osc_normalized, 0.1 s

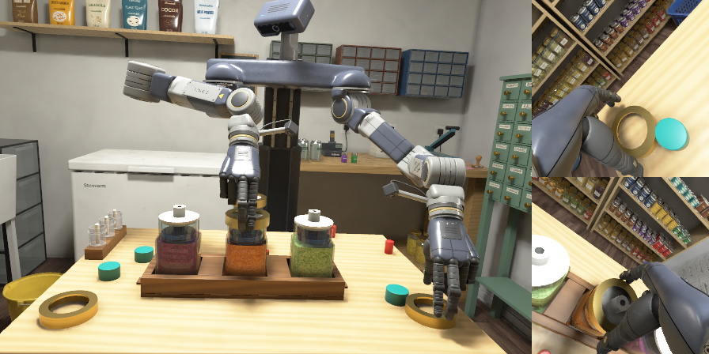R 579 -122 971, -1 0 -100, 100 -3 -1, 96, tips 15 -13 123, 24 105 125, 6 106 126, -10 40 64, -21 39 59. L 687 226 863, 0 0 -100, -97 25 0, 96, tips 15 12 123, 24 -106 124, 6 -106 125, -10 -40 66, -21 -40 59. Base. Camera 1277 -132 1187, -98 6 -19, 5 100 5

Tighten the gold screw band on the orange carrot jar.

[0.000, -0.002, 0.000, 0.001, -0.005, 0.234, -1.00, 0.000, 0.000, 0.000, 0.000, 0.000, 0.000, 0.000, 0.000, 0.000, 0.000, 0.000, 0.008, 0.000, 0.000, 0.000, 0.000, 0.000, 0.000, 0.000, 0.000, 0.000, -1.00, 0.000, 0.000, 0.000, 0.000, 0.000, 0.000, 0.000, 0.000, 0.000, 0.000, 0.000, 0.000, 0.000, 0.000, 0.000, 0.000, 0.000, 0.000]
